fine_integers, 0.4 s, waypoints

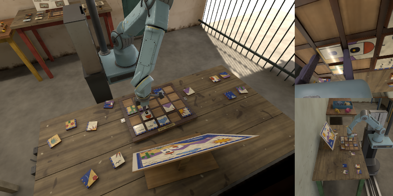R 24 -439 31, -2 -1 -100, 1 -100 1, 62. Base. Camera -113 -899 656, 22 63 -75, 93 -37 -4
2414,-43883,3113,31346,89,-334,6224,0,0,0

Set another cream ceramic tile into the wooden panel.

2416,-43951,3893,31360,88,-196,6221,-1,-1,-1
